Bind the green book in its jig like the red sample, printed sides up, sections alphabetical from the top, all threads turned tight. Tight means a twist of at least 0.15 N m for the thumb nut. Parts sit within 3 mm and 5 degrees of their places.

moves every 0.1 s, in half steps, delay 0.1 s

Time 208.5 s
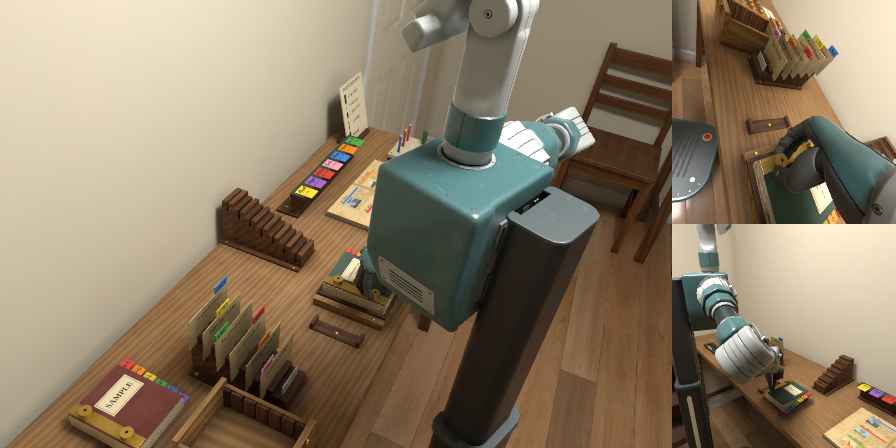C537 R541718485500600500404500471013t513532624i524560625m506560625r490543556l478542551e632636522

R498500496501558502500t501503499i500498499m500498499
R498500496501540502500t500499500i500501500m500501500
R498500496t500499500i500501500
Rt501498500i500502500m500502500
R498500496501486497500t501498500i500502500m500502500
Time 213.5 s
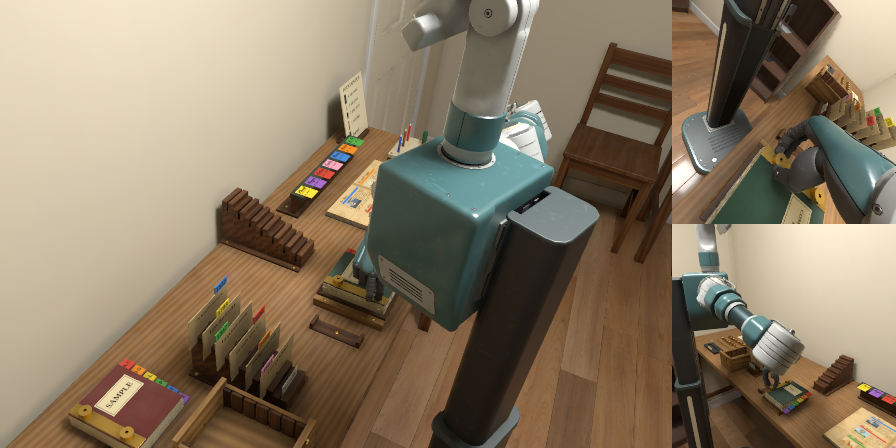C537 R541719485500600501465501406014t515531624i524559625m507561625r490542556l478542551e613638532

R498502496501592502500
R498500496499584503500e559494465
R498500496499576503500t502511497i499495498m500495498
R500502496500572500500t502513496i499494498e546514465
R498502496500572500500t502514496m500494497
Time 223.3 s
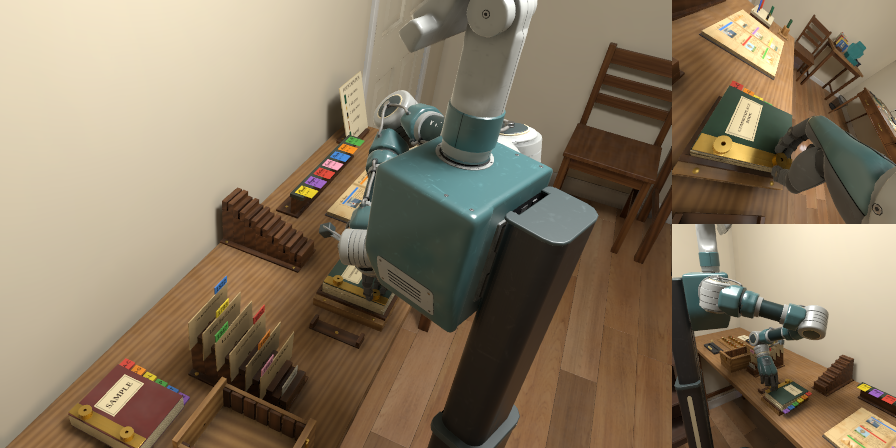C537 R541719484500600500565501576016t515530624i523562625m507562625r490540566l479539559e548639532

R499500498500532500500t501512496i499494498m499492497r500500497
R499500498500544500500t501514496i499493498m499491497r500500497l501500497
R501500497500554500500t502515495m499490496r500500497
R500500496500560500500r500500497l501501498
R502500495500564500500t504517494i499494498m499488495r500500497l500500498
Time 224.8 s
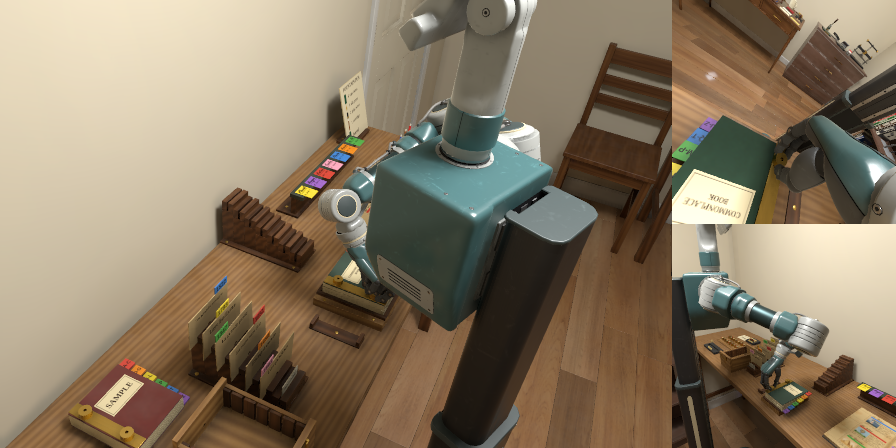C537 R541719485499600500585501448011t512533623i524559624m505560625r490543556l478542551e577641538

R501500497500564500500
R500500496501566502500t509521492m500488494
R502498495501566502500
R502500495500562500500
R501500497500556500500e554486494
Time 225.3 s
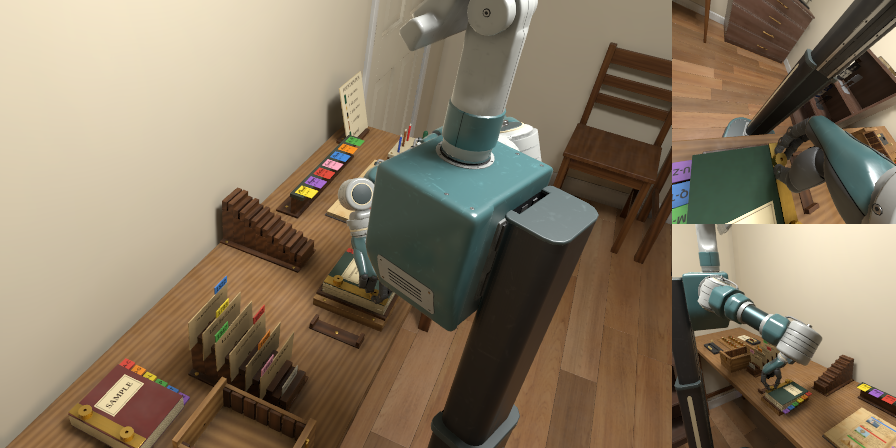C537 R541719485499600500539501408011t513533623i524559624m506560625r490543556l478542551e593640537

R500500496500546500500
R502498495501536502500
R502500495500522500500
R500500496500510500500
hold
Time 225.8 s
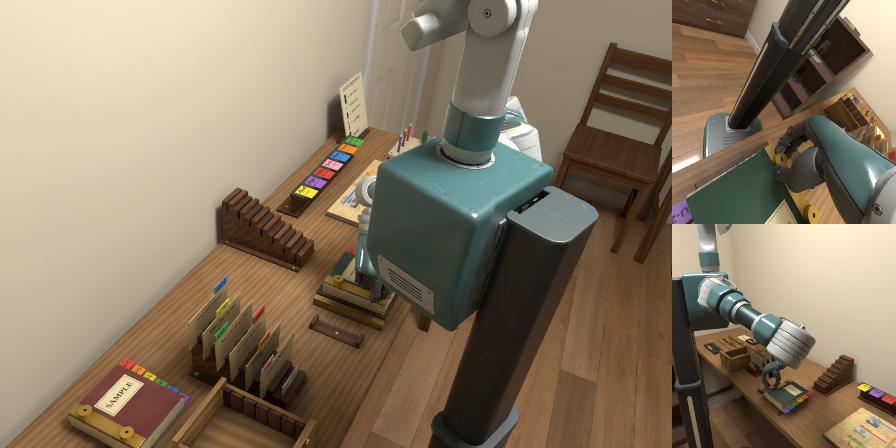C537 R541719485499600500508500400011t513533623i524559624m506560625r490543556l478542551e603638536

Rt510521492i497493498
hold
Rt508516495i498494498m500490496
Rt502506499i500497499m500497499
Rt499500500i501500500m500501500
Rt499499500i500501500m500502500
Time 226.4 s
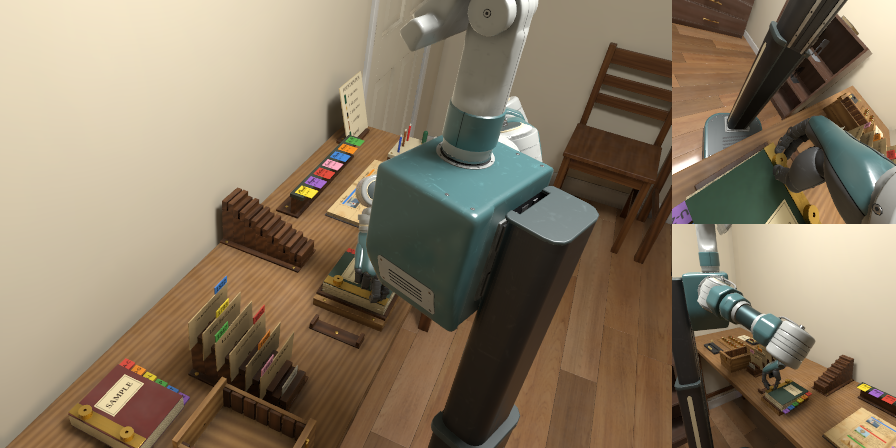C537 R541719485499600500508500400013t514532624i524559624m506560625r490543556l478542551e603638536

R501500497t500499500i500502500m500502500
Rt501499500i500503500m500503500
Rt501496500i500506500m500506500r500499501l500499501
Rt502495500i500506500r500500503
Ri499504501m500504500r500499504l500499504
Rt501499500r500497504l501497505
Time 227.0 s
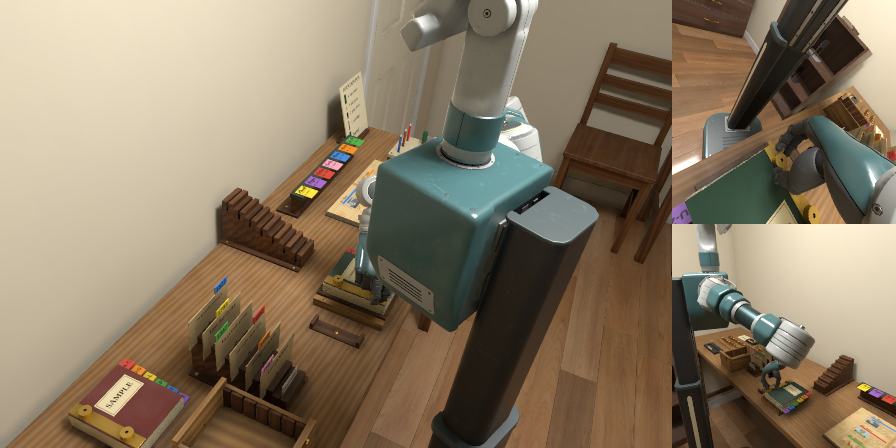C537 R541719485499600500508500400025t514526624i525566625m506567625r490542557l478541551e603638536

Ri499501500r500498505l501499506
Ri500501500r500500504
Rr500501503l500501503
Rr500500502l500500502
hold
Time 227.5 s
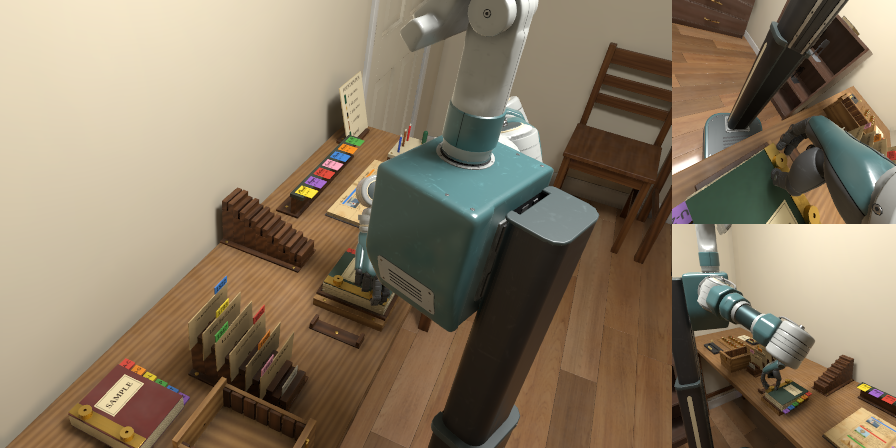C537 R541719485499600500508500400028t515525624i524568625m506568625r490541564l478540559e603638536

Rr500499501
hold
Rr500500501
R499500498500492500500
R498498496500478500500
R498498496500454500500
R498498496500430500500
R498498496502412499500e411510511
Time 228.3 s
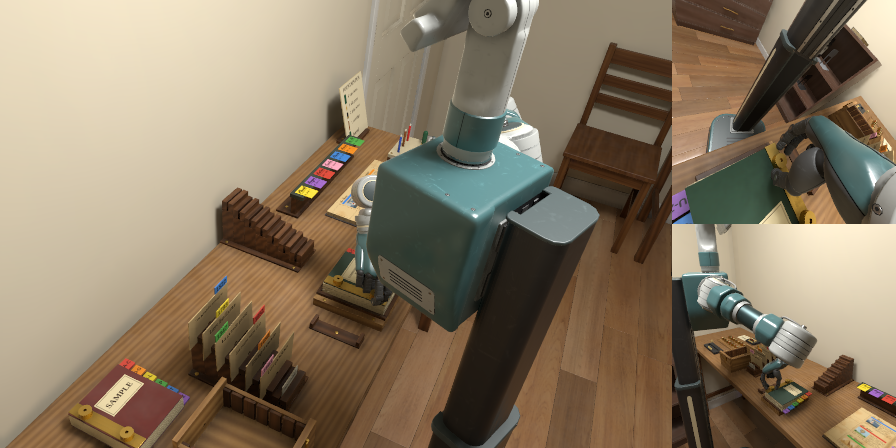C537 R541719485499600500518500402028t515525624i524568625m506568625r490540566l478539560e599639537

R498496496502400499500
R497496499502392499500
R499498498499390498500e398504497
R501500497501390497500
R501500497502390499500
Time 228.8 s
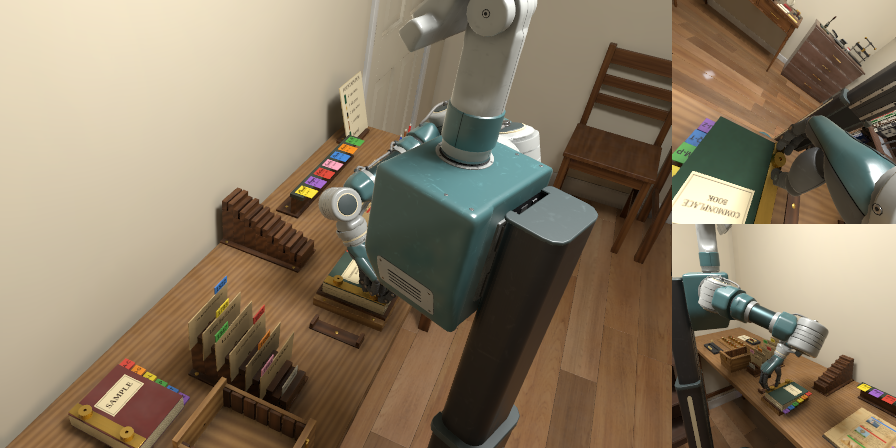C537 R541719484499600500589501455028t515525624i524568625m506568625r490540566l478539560e575641538

R500500496502390499500
R500500496500390500500
R501500497500398500500t500504500i500495500m500495500e431488482
R501500497502408499500
R501500497502428499500t500504500i500495500m500495500
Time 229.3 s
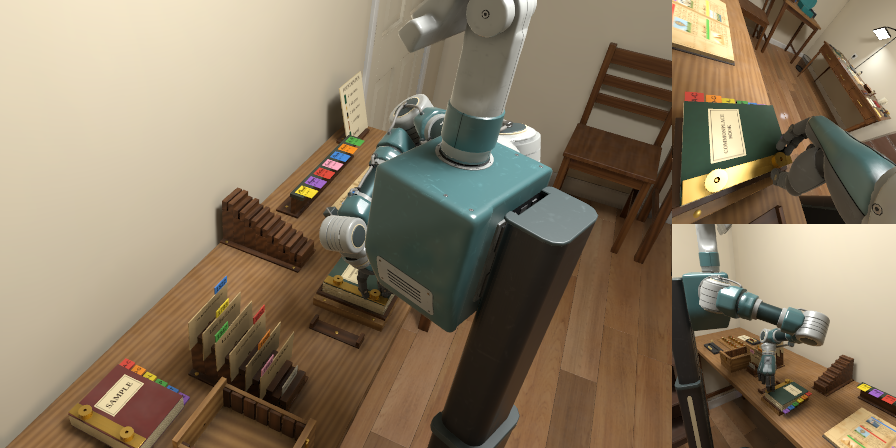C537 R541719484499600499592501539027t515526624i524568625m506568625r490540566l478539560e555641534

R498500496502452499500t500504500i500495500m500495500
R499500498500476500500i500495500m500495500
Rt500504500i500499500m500499500
R501500497500498500500t501503499i499498499m500498499
Rt501508498i499496499m500496498r500500498l501500498
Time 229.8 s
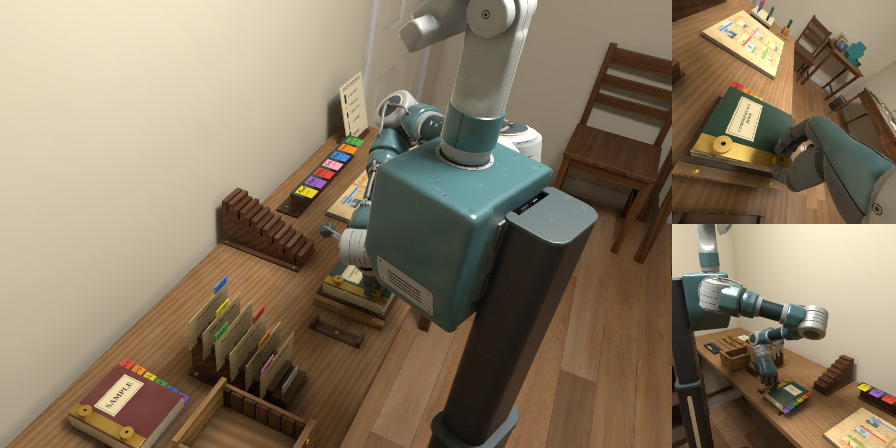C537 R541719484499600500565501576015t515531624i524561626m506561626r490540566l478539560e548639532

Rt501513496i499493498m500493497r500500497
R499500498500504500500t501516495i499492497m500492496r500500497l501500497
R499500498500514500500t502521492i498489496m500490495r500500497
R499500498500526500500t502521492m499489495r500500497l500500498
R501500497500538500500t503523491i498489496m499488495r500500497l500500498
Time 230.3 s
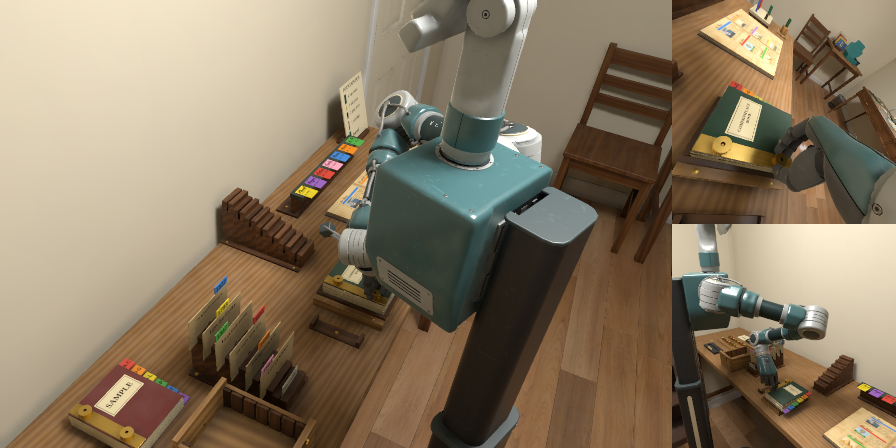C537 R541719484500600500566501575013t515532624i524560625m506560625r490540563l479539557e548639532

R501500497500548500500t504522492r500500497l500500498
R503498497500556500500r500500497l501501498
R503498497500560500500
R503500497500560500500t509522492m500487494r500501498l500501498
R502500495500560500500
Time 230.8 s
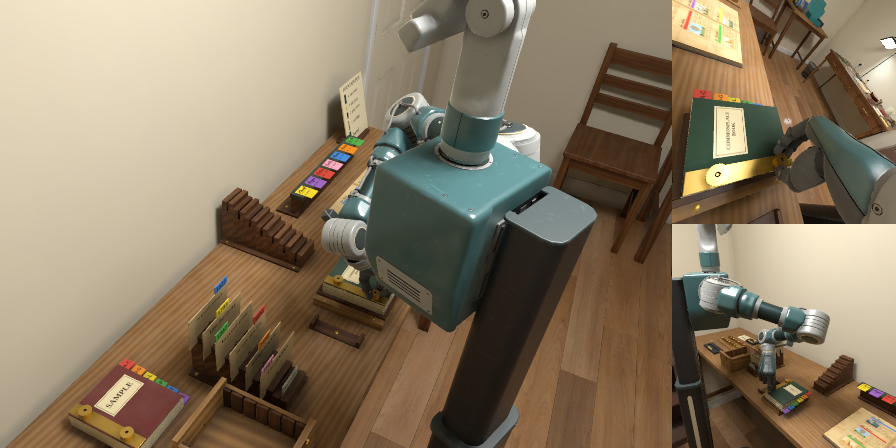C537 R541719484500600500591500541012t509533623i525558625m506561625r490540559l479540553e555641534

R500500496500562500500t512523492l500501498
R499498498500562500500t513523492r499501499l500501499
R501500497501560502500
R503500497501558502500
R502500495500556500500i497491497m498486494r500502499
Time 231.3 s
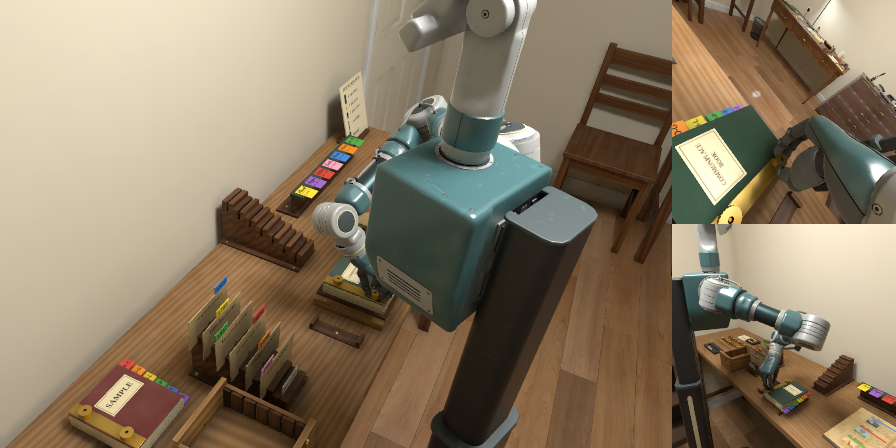C537 R541719485500600500600500495011t511533624i525557625m507561625r490541557l478542551e566642536

R502500495498552501500
R502500495498542501500t512523491
R502500495500530500500
R500500496500516500500
hold
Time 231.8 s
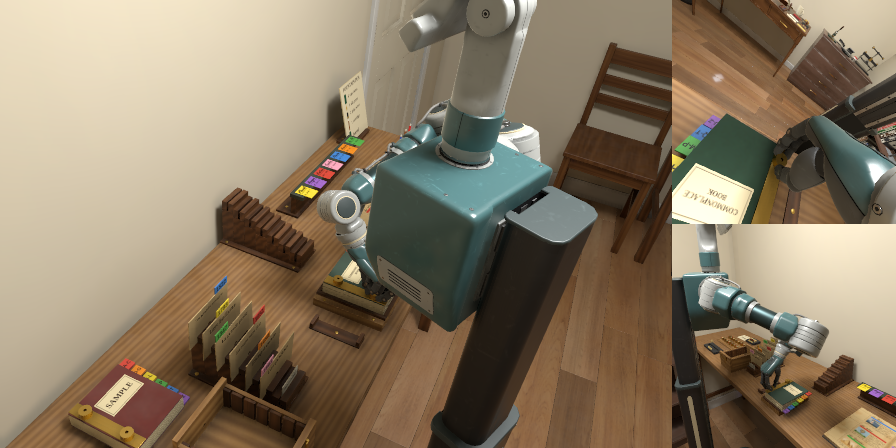C537 R541719485500600500588500452011t512533624i525557625m506560625r490543556l478542551e576642538

Rt512523491
hold
R502500495
Rt506512496i498495498m500493497
Rt499500500i500499500m500499500
Rt499499500i500501500m500501500
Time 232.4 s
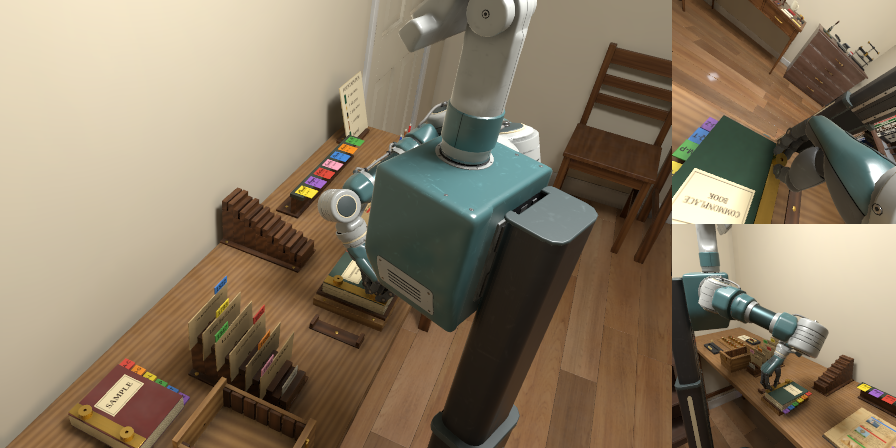C537 R541719485500600500586500449011t514532624i525558625m506560625r490543556l478542551e577642538

Rt500499500i500502500m500502500
Rt501499500i500503500m500503500
Rt501499500i500503500m500503500
Rt501495500i500509500m500506500r500498503l500499501
Rt502494500i499508500r500497504l501497503
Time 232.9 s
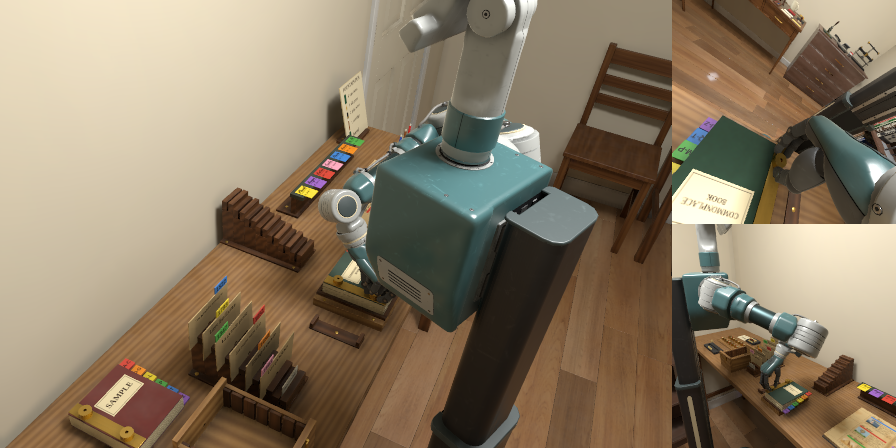C537 R541719484499600500586500449018t513529624i525561625m506563625r490543556l478542551e577642538

Rt502497500i499505500r500498506l501498505
Rl500499503
Rm501500500l500500502
Rr500500502l500500502
Rr500500502
Rr500500502l500500502
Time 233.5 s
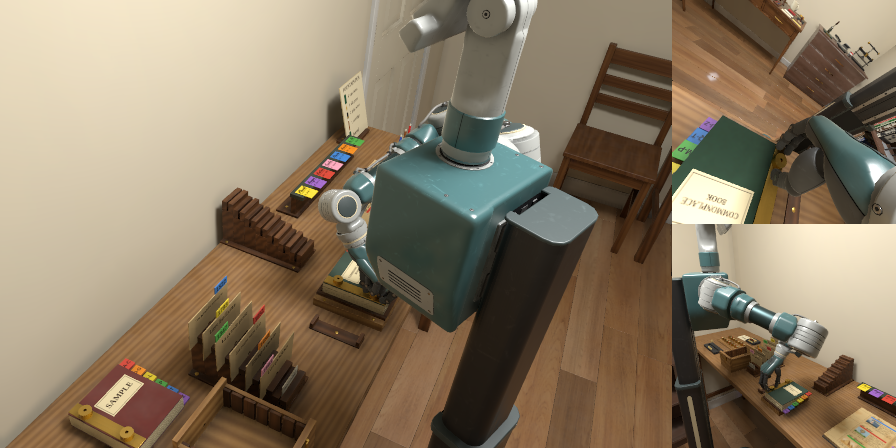C537 R541719484499600500586500450028t515525624i524568625m507568625r490540563l478539557e577642538

Rr500500502
Rr500500502l501500502
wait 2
R498498496500486500500
R498498496500466500500
R498498496502440499500e446496496
R498498496502422499500
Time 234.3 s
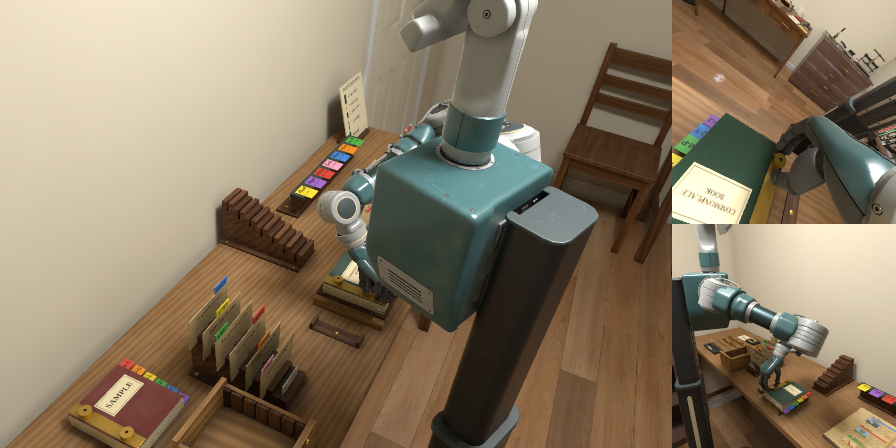C537 R541719484499600499591500459028t515525624i524568625m507568625r490540566l479539560e575642537

R497498497500416500500
R499498498500416500500
R502498499502418499500
R501500497502418499500t500502500i500498500m500497500
R498500496500420500500t500505500i500496500m500495500
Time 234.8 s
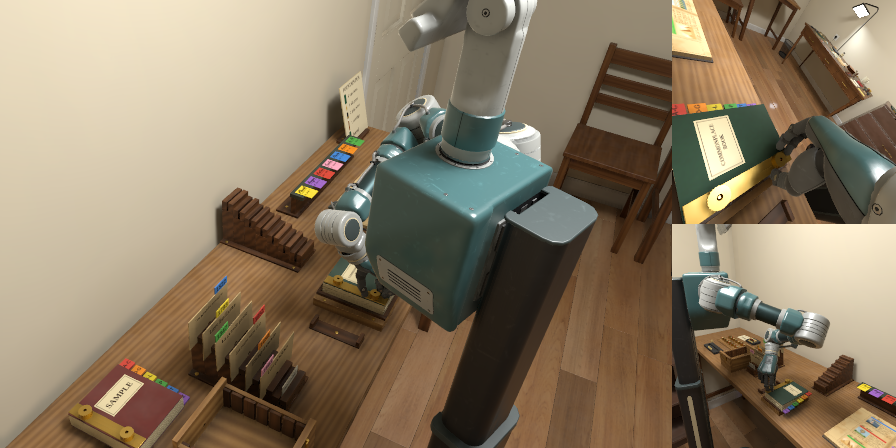C537 R541719484499600500596501527028t515525624i524568625m507568625r490540566l479539560e559642535

R498500496500424500500i500496500m500495500
R501500497502442499500t500504500i500496500m500495500
R501500497502464499500t500504500i500496500m500494500
R499500498500484500500i500496500m500500499
R499500498500494500500t500499500i499495500m500501499
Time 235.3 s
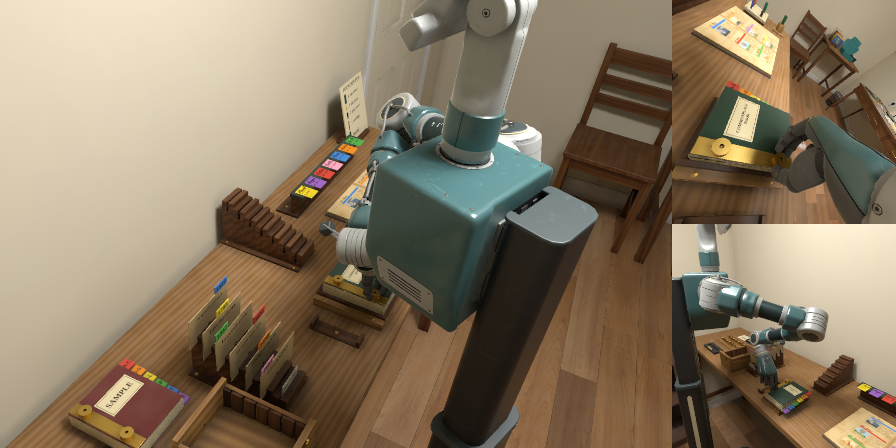C537 R541719484500600500567500574017t515530624i524563625m507562626r490540566l479539560e549640532

Rt500503500i499499500m500496499
Rt501508498i499498499m499493499r500500498l500500498
Rt501512497i499497498m499493498r500500497l500500497
R500500496500506500500t501515495i499494498m499492497r500500497
R501500497500518500500t501516495i499493498m500491496r500500497l501500497
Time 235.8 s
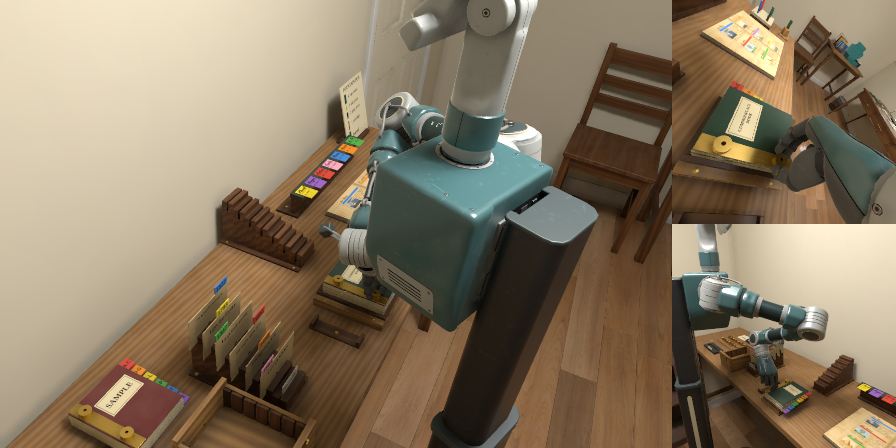C537 R541719484500600500565500576015t515531624i524561625m506561626r490540564l479539558e549640532

R501500497500532500500t501516495i499492498m500490496r500500497
R501500497500546500500r500500497l501501498
R501500497501554502500m499489496r500500497l500500498
R500500496501558502500t503518494m499488495l500500498
R502500495500560500500t505520493i499494498m499486494r500501497l500500498
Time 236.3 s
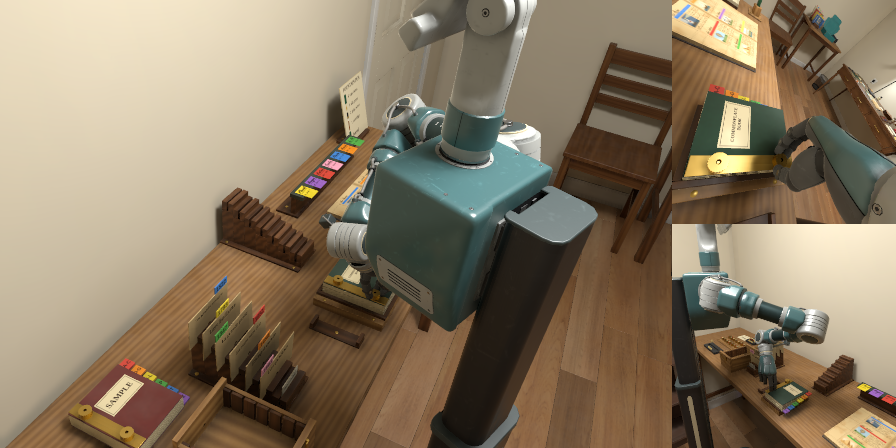C537 R541719485500600500584500554013t512532624i524559625m507562626r490540560l479540554e554641533

R500500496500560500500t507522492i498493497m499485493l500501498
R501500497500560500500t508523492i498492497
R501500497498560501500t509522492r499501499l500501499
R500500496498562501500t510522492l500501499e547496512
R500500496501562502500
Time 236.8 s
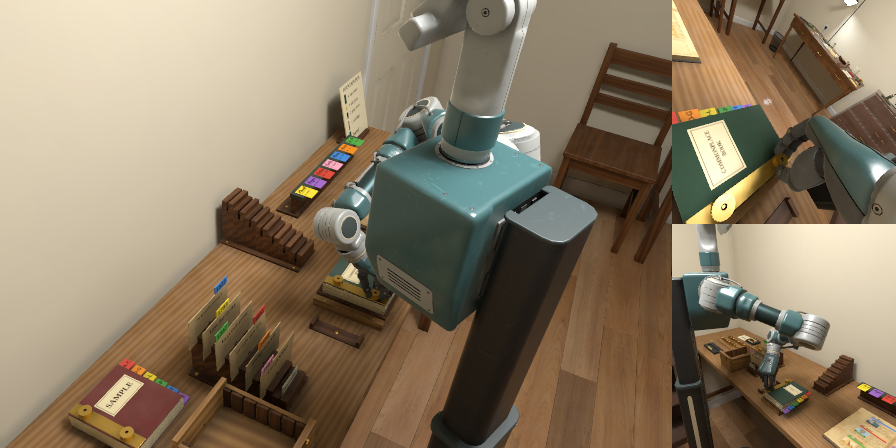C537 R541719485500600500599500511011t510534623i524558625m506561626r490541557l479540552e564643536

R500498496501558502500t512522492m499485493r500501499
R502498495500554500500
R500500496498546501500
R500500496500536500500
R500498496501524502500t513523491i497492497r500501500
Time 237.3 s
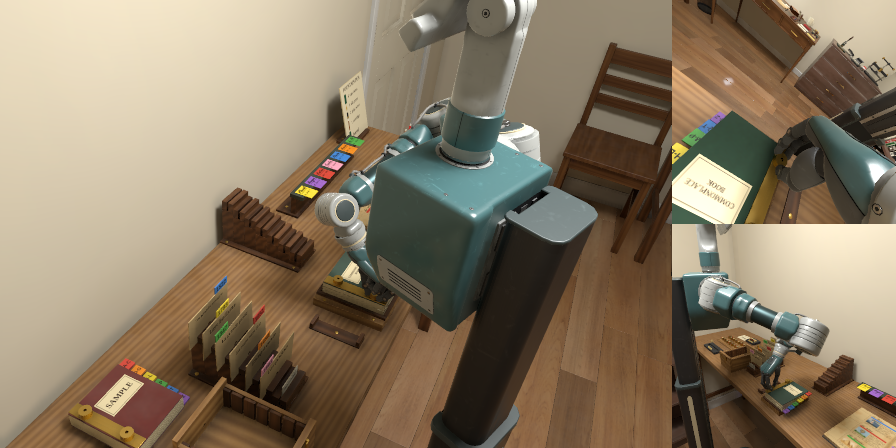C537 R541719485500600500591500459010t510534624i524558625m505560626r490542556l478541551e574642537

hold
hold
hold
Rt506512497i499495499m501493497
Rt499500500i500499500m500499500
R500500496t500499500i500501500m500501500
